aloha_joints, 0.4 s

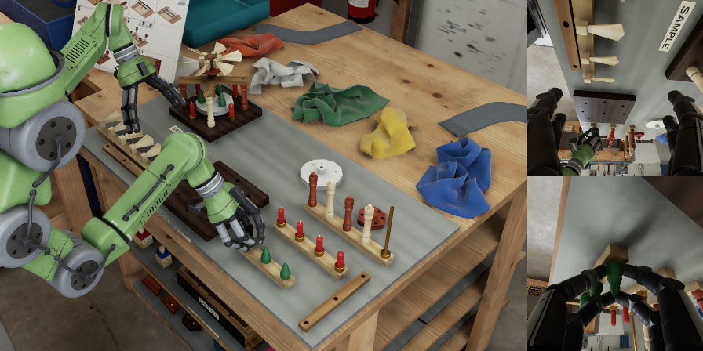R joints -8 -34 49 95 111 116 112, 431 -278 916, 27 -47 -84, 87 50 0, 16, tips 18 -16 146, 18 16 146, -18 5 143, -18 -5 143. L joints 10 -18 76 56 152 149 -53, 490 143 1008, 5 -50 -87, 100 9 0, 126, tips 18 74 147, 18 -74 147, -18 -74 147, -18 74 147. Torso joints 767. Base. Camera -177 -999 1885, 51 57 -64, 73 -68 -2
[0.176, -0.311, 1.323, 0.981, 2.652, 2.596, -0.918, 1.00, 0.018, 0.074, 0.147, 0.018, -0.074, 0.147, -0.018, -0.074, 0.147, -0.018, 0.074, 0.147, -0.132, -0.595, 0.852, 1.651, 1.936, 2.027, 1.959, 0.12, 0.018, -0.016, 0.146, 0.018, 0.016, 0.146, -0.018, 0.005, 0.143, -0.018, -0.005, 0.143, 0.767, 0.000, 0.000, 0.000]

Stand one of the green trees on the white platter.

[0.176, -0.312, 1.323, 0.981, 2.652, 2.597, -0.918, 1.00, 0.018, 0.074, 0.147, 0.018, -0.074, 0.147, -0.018, -0.074, 0.147, -0.018, 0.074, 0.147, -0.133, -0.611, 0.895, 1.667, 1.905, 2.076, 1.909, 0.01, 0.018, -0.002, 0.140, 0.018, -0.005, 0.138, -0.018, -0.004, 0.139, -0.018, 0.004, 0.139, 0.767, 0.000, 0.000, 0.000]
